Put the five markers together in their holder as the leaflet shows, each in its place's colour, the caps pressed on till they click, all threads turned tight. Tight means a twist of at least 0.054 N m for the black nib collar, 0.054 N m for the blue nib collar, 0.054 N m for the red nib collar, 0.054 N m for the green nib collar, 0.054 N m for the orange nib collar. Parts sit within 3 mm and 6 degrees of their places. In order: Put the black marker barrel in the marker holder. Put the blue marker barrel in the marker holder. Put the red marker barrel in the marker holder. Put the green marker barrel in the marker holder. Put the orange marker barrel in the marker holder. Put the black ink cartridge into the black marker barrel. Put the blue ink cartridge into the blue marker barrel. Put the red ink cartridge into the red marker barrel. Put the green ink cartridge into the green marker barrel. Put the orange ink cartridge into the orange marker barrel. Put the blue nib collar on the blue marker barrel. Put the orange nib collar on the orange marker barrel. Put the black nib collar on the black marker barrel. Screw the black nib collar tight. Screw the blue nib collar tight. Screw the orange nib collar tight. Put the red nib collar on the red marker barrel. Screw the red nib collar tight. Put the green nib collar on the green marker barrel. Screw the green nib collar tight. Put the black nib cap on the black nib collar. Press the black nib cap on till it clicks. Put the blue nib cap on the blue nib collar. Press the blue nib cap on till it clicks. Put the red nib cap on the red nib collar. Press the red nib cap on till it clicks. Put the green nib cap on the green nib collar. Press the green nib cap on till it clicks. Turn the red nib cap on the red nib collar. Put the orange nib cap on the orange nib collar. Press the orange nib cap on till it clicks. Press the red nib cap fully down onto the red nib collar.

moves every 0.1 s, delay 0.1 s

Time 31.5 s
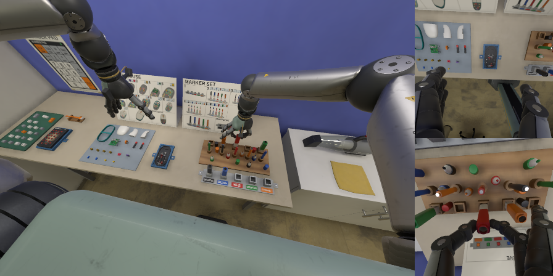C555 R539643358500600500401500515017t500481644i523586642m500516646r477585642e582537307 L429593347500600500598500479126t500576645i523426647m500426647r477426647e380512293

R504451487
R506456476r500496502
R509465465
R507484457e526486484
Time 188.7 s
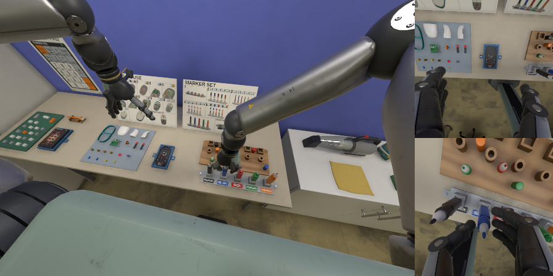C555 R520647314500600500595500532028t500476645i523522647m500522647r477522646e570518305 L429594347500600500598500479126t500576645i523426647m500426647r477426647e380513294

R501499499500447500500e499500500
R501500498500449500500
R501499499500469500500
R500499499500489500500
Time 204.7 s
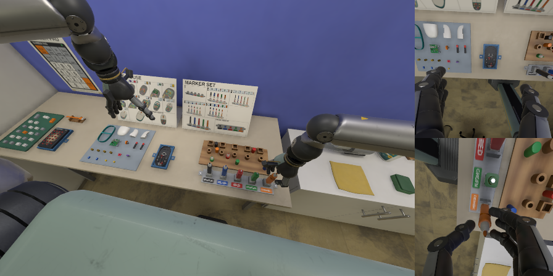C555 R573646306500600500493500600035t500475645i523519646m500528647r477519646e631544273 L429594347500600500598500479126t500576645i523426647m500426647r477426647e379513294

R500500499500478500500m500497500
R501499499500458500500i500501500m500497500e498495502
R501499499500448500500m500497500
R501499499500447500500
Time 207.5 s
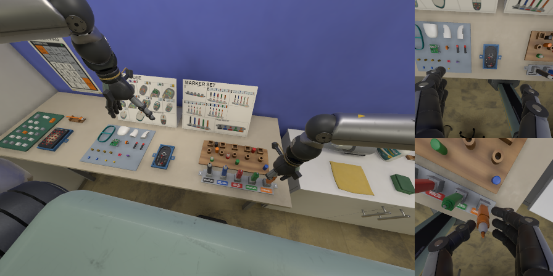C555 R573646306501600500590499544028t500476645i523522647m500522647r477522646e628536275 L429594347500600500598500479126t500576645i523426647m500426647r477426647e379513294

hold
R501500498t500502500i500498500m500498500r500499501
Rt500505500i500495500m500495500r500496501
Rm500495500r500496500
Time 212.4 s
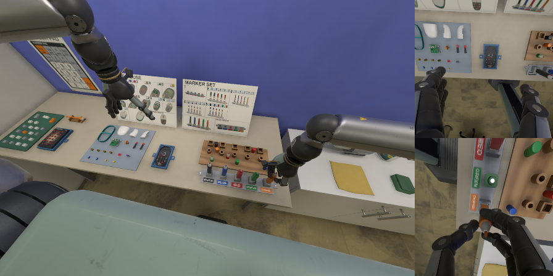C555 R573646306500600500493500600022t500482645i523502644m500521647r477501644e632547272 L429594347500600500598500479126t500576645i523426647m500426647r477426647e379513294

Rt500492500i500516502m500506500r500516502
Rt500495500i500515502m500503500r500516502
Rt500498501i500511501m500499500r500511502
Rt500501501i500506501r500506501
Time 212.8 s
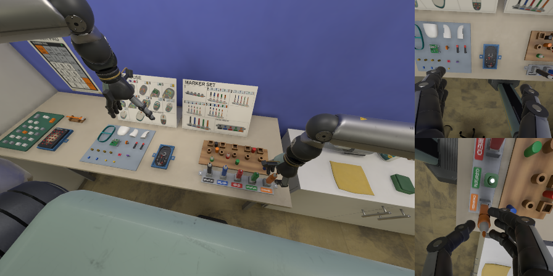C555 R573646306500600500493500600033t500475644i523518646m500527647r477517646e632547272 L429594347500600500598500479126t500576645i523426647m500426647r477426647e379513294

Rm500497500r500503501
Rt500501500m500497500
Rm500497500
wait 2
R500499499500478500500
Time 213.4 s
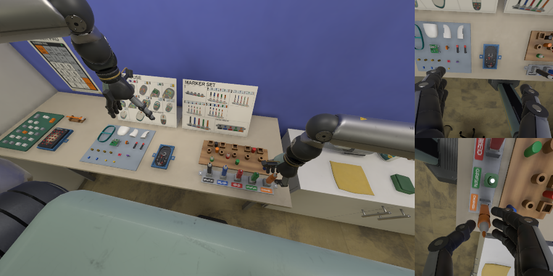C555 R573646306500600500493500600028t500476645i523521647m500522646r477521647e632547272 L429594347500600500598500479126t500576645i523426647m500426647r477426647e379513294

R500499498500456500500e500494501
R501499498500448500500
R501499499500447500500
R500500499500446500500e497495503
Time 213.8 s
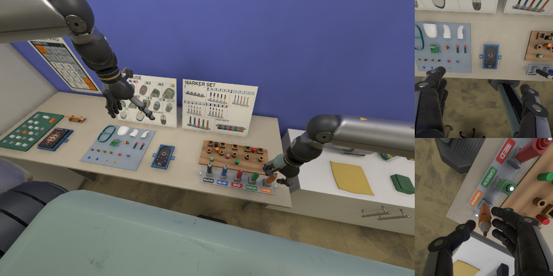C555 R573646306500600500437500577028t500476645i523522647m500522646r477521647e632545273 L429594347500600500598500479126t500576645i523426647m500426647r477426647e379513294

R500499499500446500500
R500499499499447500500
R500499499499447500500
R500500500500446500500e496494504
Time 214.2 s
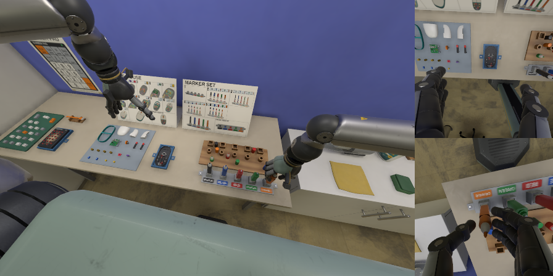C555 R573646306500600500402500518028t500476645i523522647m500522646r477521647e631544273 L429594347500600500598500479126t500576645i523426647m500426647r477426647e379513294

R500500499500445500500
R500499499500447500500
R500499499500447500500
R500499499500446500500e497494503
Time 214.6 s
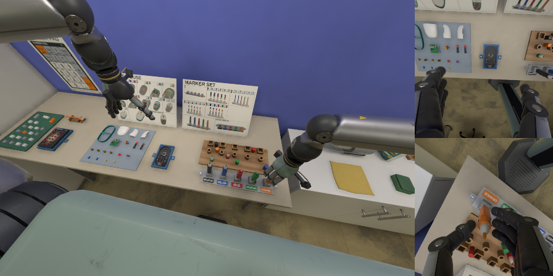C555 R573646306500600500419500442028t500476645i523522647m500522646r477521647e631541274 L429594347500600500598500479126t500576645i523426647m500426647r477426647e379513294

R500499499500446500500
R501499499500446500500
R500500499499447500500e496495504
R500500499500447500500
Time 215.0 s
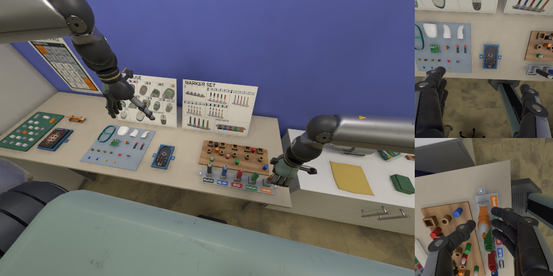C555 R573646306500600500495500400028t500476645i523522647m500522646r477521647e630539275 L429594347500600500598500479126t500576645i523426647m500426647r477426647e379513294

R500499499500447500500
R500499499500446500500e498494502
R500499499500446500500e499502501
R500499499500446500500
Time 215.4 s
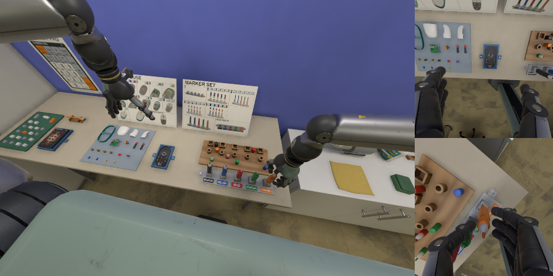C555 R573646306500600500560500420028t500476645i523522647m500522646r477521647e629537275 L429594347500600500598500479126t500576645i523426647m500426647r477426647e379513294

R500500498499446500500
R500500498500445500500
R500500499500446500500
R501499499500446500500
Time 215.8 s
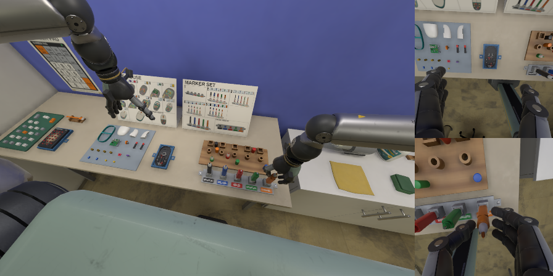C555 R573646306500600500599500488028t500476645i523522647m500522646r477521647e629538275 L429594347500600500598500479126t500576645i523426647m500426647r477426647e379513294

R500499499500451500500e495493504
R500499499500468500500
hold
hold
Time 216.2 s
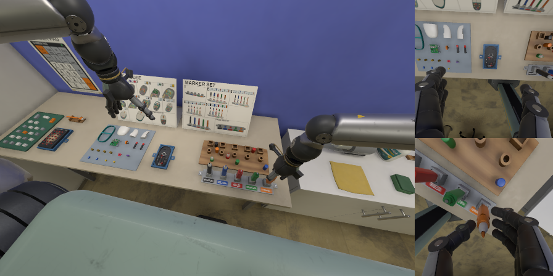C555 R573646306500600500585500552028t500476645i523522647m500522646r477521647e628535276 L429594347500600500598500479126t500576645i523426647m500426647r477426647e379513294

R501499499500500500500t500502500i500498500m500499500r500498500
Rt500505500i500495500m500495500r500495500
Ri500495500r500495500
R500500499t500505500i500495500m500495500r500495500
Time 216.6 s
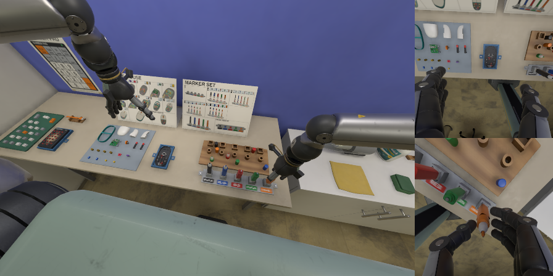C555 R573646306500600500585500553023t500479645i523519647m500520646r477519647e628535275 L429594347500600500598500479126t500576645i523426647m500426647r477426647e379513294

Rt500505500i500495500m500495500r500495500
Rt500499500i500495500m500501500r500495500
Rt500499500i500495500r500495500
Ri500495500r500495500
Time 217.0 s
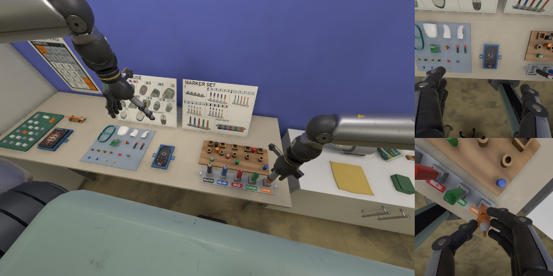C555 R573646306500600500585500553021t500480645i523512647m500519647r477512647e628535276 L429594347500600500598500479126t500576645i523426647m500426647r477426647e379513294

Ri500494500m500499500r500495500
Ri500494500r500495500
Rt500501500i500497500r500497500
Rt500508498i500498499m500496499r500497499
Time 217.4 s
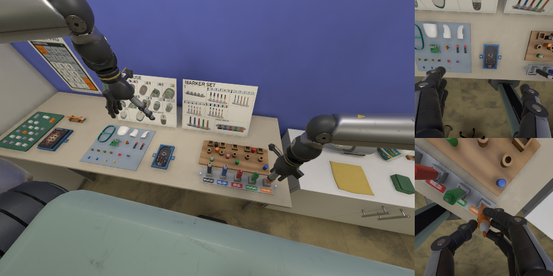C555 R573646306500600500585500553021t500480645i523507647m500519647r477507647e628535276 L429594347500600500598500479126t500576645i523426647m500426647r477426647e379513294

Rt500514495i500496497m500493498r500495497
Rt500517493i500493496m500490497r500493496
Rm500489496
R500499499m500486495r500496498
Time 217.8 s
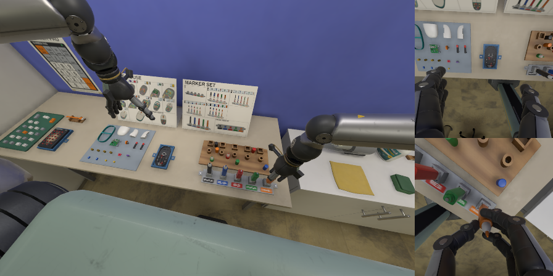C555 R573646306500600500585500553017t500485644i523502644m500520647r477502644e628535276 L429594347500600500598500479126t500576645i523426647m500426647r477426647e379513294

Rt500512495m500485495
Ri500499500r500499500
hold
R500499499500504500500
R500499499500522500500
R500499499500542500500
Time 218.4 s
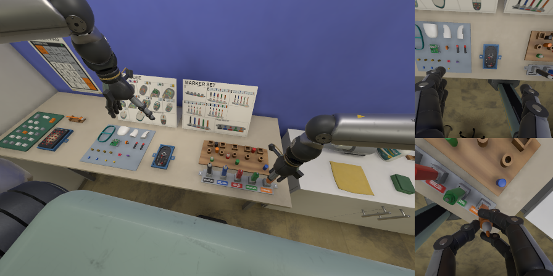C555 R573646306500600500586500551017t500486644i523499643m500520647r477499643e628535276 L429594347500600500598500479126t500576645i523426647m500426647r477426647e379513294

R501499499501551500500
R501499499501552500500e503505498
R501500498500553500500
R501500498500554500500
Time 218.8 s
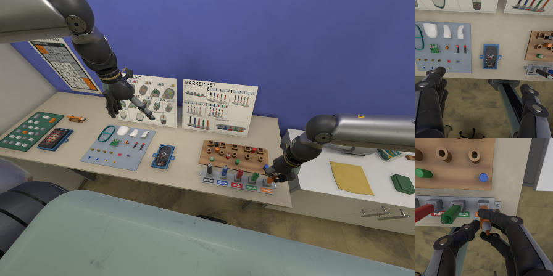C555 R573646306500600500599500485017t500486644i523499643m500520647r477499643e629538275 L429594347500600500598500479126t500576645i523426647m500426647r477426647e379513293

R501499498501554500500e501503499
R501499498501553500500
R501500499500553500500
R501500499500553500500i500499500m500484494r500499500
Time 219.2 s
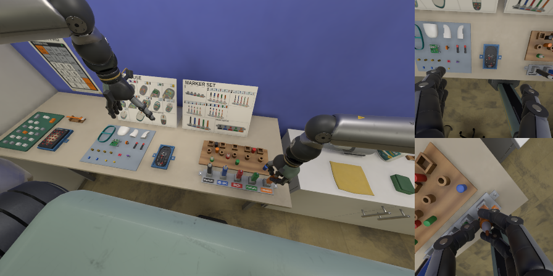C555 R573647306500600500558500418017t500486644i523499643m500520647r477499643e630540274 L429595347500600500598500479126t500576645i523426647m500426647r477426647e379513293

R501499499501553500500e501504499
R501499499501554500500
R501499499501554500500
R501500498501553500500e502504498
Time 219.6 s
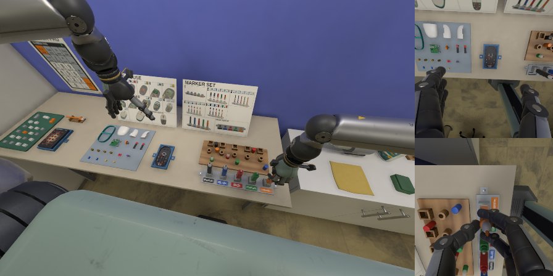C555 R573647306500600500482500402017t500486644i523498643m500520647r477498643e631542274 L429594347500600500598500479126t500576645i523426647m500426647r477426647e379513294

R500500498501554500500
R500499499500553500500
R500500499500554500500e501505500
R500500499501553500500
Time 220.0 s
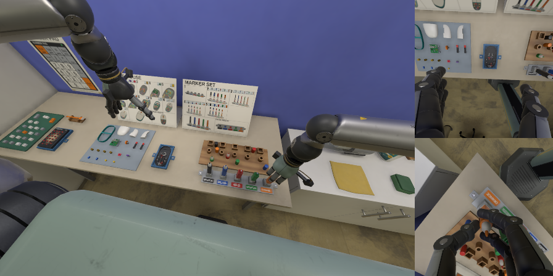C555 R573646306500600500417500444017t500486644i523498643m500520647r477498643e631544273 L429594347500600500598500479126t500576645i523426647m500426647r477426647e379513294

R500499498501554500500
R501499498500553500500e500501500
R501500499500553500500
R500500499500553499500
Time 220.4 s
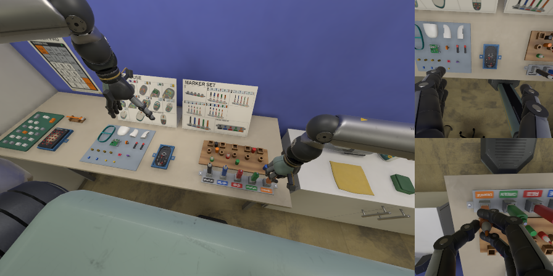C555 R573647306500600500402500521017t500486644i523498643m500520647r477498643e632546272 L429594347500600500598500479126t500576645i523426647m500426647r477426647e379513294

R500500498500554499500e498500503
R500499499501551500500e497492503
R500499499501539500500
R500499499500526500500
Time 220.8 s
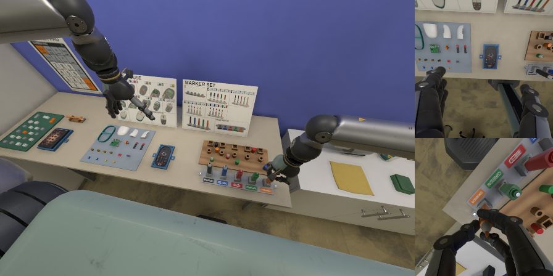C555 R573647306500600500445500584017t500486644i523498643m500520647r477498643e631546273 L429594347500600500598500479126t500576645i523426647m500426647r477426647e379513294

R500499499500520500500
R500499499500519500500
R501499499500519500500
R501499499500517500500
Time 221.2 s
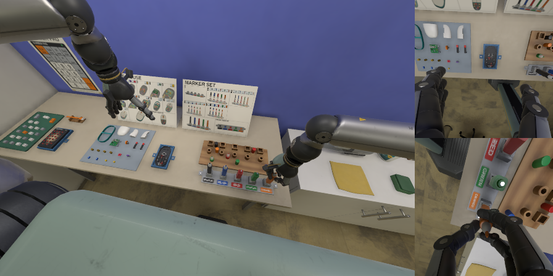C555 R573647306500600500477500597017t500486644i523498643m500520647r477498643e632546273 L429594347500600500598500479126t500576645i523426647m500426647r477426647e379513294

R500499499500510500500
R500499499500504500500
hold
hold
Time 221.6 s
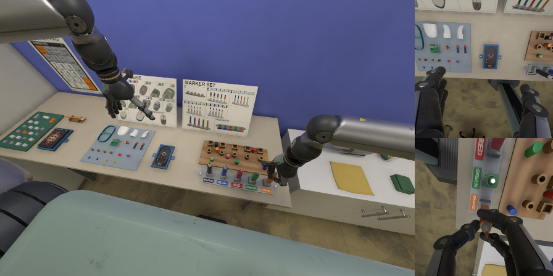C555 R573647306500600500493500600017t500486644i523498643m500520647r477498643e632547272 L429594347500600500598500479126t500576645i523426647m500426647r477426647e379513294

Rt500506498m500491498
Rt500501500m500499500
Rt500499500i500501500m500501500r500501500
hold
Rt500499499i500502500m500501499r500502500
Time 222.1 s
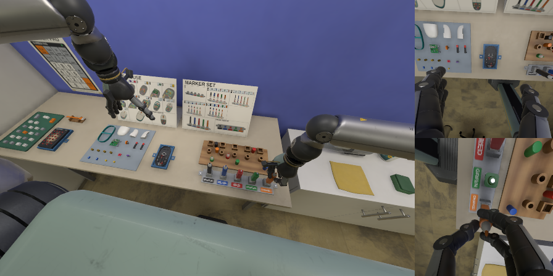C555 R573647306500600500493500600020t500484645i523498643m500522647r477498643e632547272 L429594347500600500598500479126t500576645i523426647m500426647r477426647e379513294

Ri500502500r500502500
Rt500495500i500506501m500505500r500506501
Rt500491500i500515502m500507500r500515502
Rt500492501i500516503m500505500r500517503
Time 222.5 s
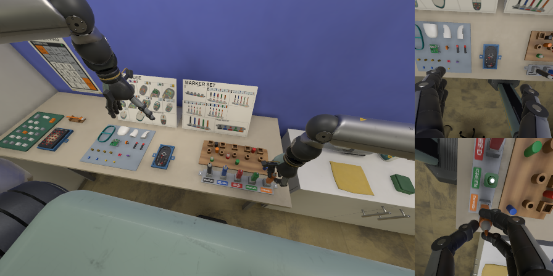C555 R573647306500600500493500600025t500481644i523502643m500524647r477503643e632547272 L429594347500600500598500479126t500576645i523426647m500426647r477426647e379513294

Rt500495501i500516503m500502500r500516503
Rt500499501m500499500
Ri500506501m500498500r500506501
Rt500501500i500503500m500497500
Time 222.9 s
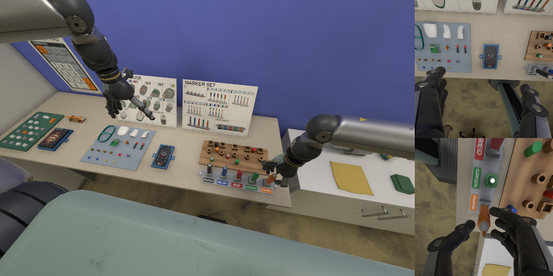C555 R573647306500600500493500600034t500475645i523519647m500527647r477520646e632547272 L429594347500600500598500479126t500576645i523426647m500426647r477426647e379513294

Rm500497500
Rm500497500
Rm500497500
hold
R500496499t500499500i500502500m500500499r500502500
R500489499501499500500m500501500
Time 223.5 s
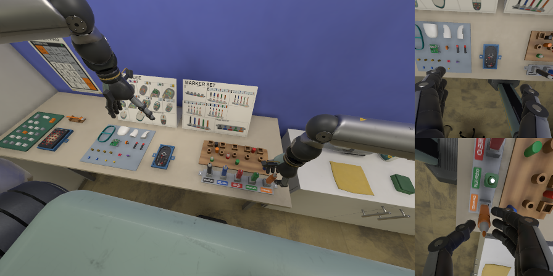C555 R573647306500600500493500600029t500476645i523522647m500523647r477522647e632547272 L429594347500600500598500479126t500576645i523426647m500426647r477426647e379513294

R500478499501497500500e498482499
R500468499500496500500e498469498
R495466501500491500500e492467503
R486472505500483500500e486469511
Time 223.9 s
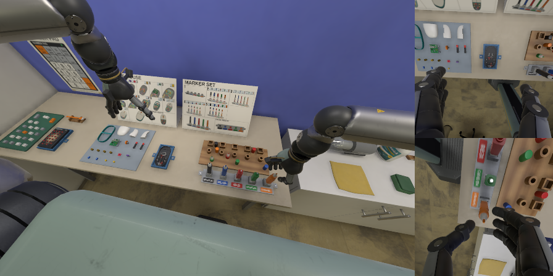C555 R573636306500600501488499599031t500475645i523523647m500524647r477523647e632540271 L429594347500600500598500479126t500576645i523426647m500426647r477426647e379513294

R481484509499476500500e481478519
R479497511499471500500
R480506511500469500500
R480509510500468500500
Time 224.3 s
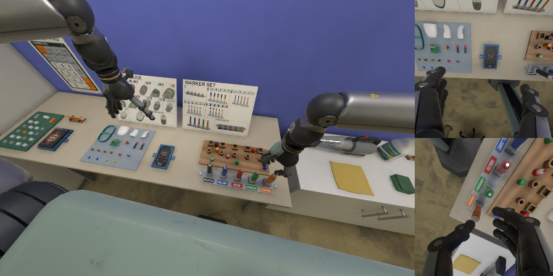C555 R565632310500600500452500588031t500475645i523523647m500524647r477524647e626530277 L429594347500600500598500479126t500576645i523426647m500426647r477426647e379513294

R480508510500467500500
R481508510500468500500e480499520
R481508512501468500500e480499519
R481508512500469500500e481502518
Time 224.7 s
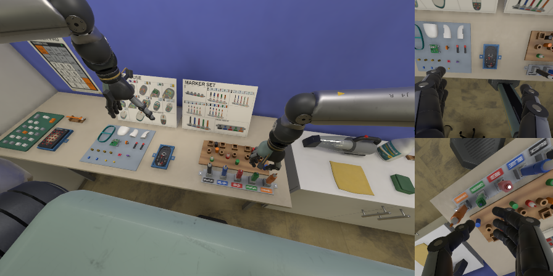C555 R555636316500600500413500550031t500475645i523523647m500524647r477524647e615531289 L429594347500600500598500479126t500576645i523426647m500426647r477426647e379513294

R482508512500468500500e481506517
R482508513500468500500e482507516
R483508513500468500500e481505515
R483508513500468500500e478502515
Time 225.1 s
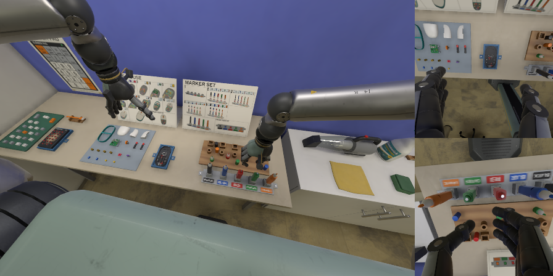C555 R548639321501600500401501510031t500475645i523523647m500524647r477524647e609533294 L429594347500600500598500479126t500576645i523426647m500426647r477426647e379513293

R483509513500468500500e478500514
R484508514500469501500
R484508515500469501500
R485508515500468500500
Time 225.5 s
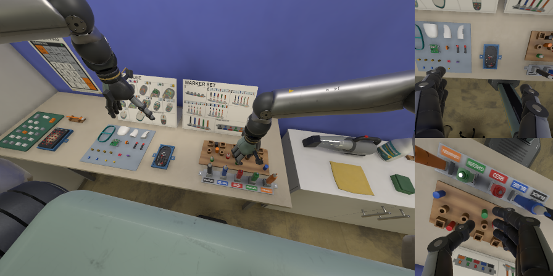C555 R540643327500600500407500463031t500475645i523523647m500524647r477524647e599533300 L429594347500600500598500479126t500576645i523426647m500426647r477426647e379513293

R485508516501467500500
R485507516501468500500
R485509516500468500500e474500510
R485510517500468500500e471501510
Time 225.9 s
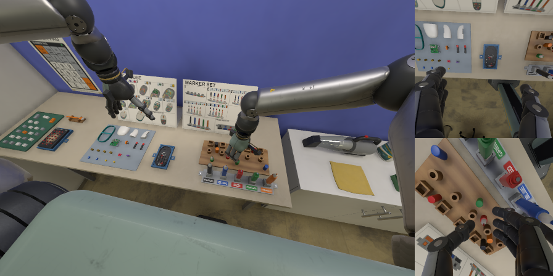C555 R532648335501600500440500420031t500475645i523523647m500524647r477524647e587534305 L429594347500600500598500479126t500576645i523426647m500426647r477426647e379513293

R487511515500471500500e475503508
R490513512500476500500e478507507
R493513508501483501500
R497511504501491501500
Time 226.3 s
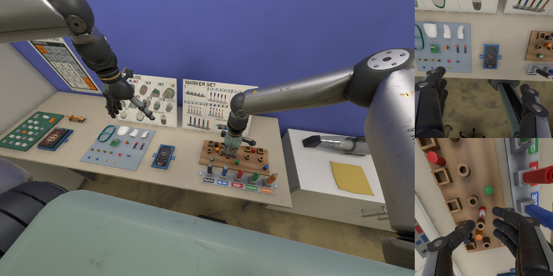C555 R528653341501600500470500405031t500475645i523523647m500524647r477524647e579535308 L429594347500600500598500479126t500576645i523426647m500426647r477426647e380513293

R499508501500496500500
hold
hold
hold
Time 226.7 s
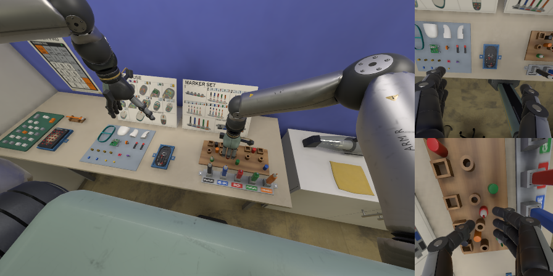C555 R527656342501600500475500403031t500475645i523523647m500524647r477524647e577537309 L429594347500600500598500479126t500576645i523426647m500426647r477426647e380513293

R502504499
R503510500501500501500
R502517500
R502521500
R501521499
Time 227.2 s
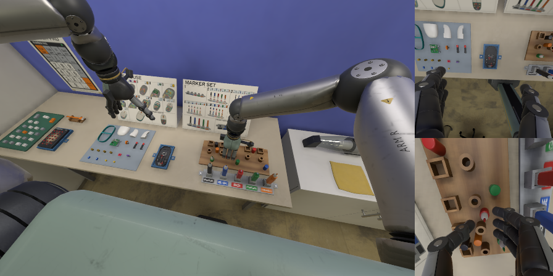C555 R528660342500600500475500403031t500475645i523523647m500524647r477524647e577540309 L429594347500600500598500479126t500576645i523426647m500426647r477426647e380513293

R501518499e500522501
R501514498e500519500
R501509498500500500500e499512501
hold
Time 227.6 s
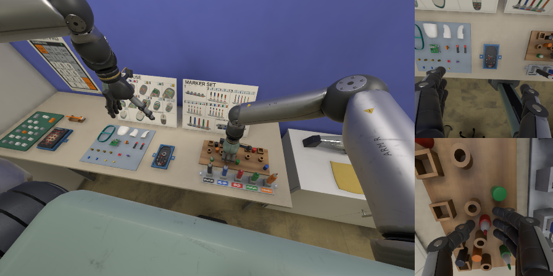C555 R528668342500600500475500403031t500475645i523523647m500524647r477524647e577547310 L429594347500600500598500479126t500576645i523426647m500426647r477426647e380512293

hold
hold
Rt500502500i500498500m500498500r500498500
Rt500505500i500495500m500495500r500495500
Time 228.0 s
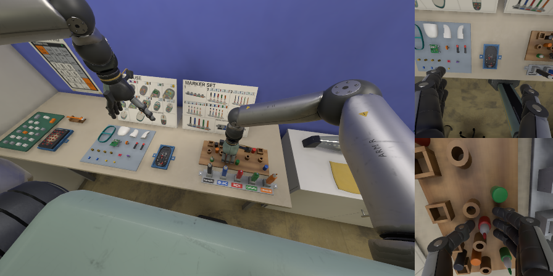C555 R527670342500600500475500403031t500475645i523523647m500524647r477524647e576550310 L429595347500600500598500479126t500576645i523426647m500426647r477426647e379513293

Rt500505500r500495500
R501500499t500505500i500495500m500495500r500495500
Rt500505500i500495500m500495500r500495500
Rt500505500i500495500m500495500r500495500
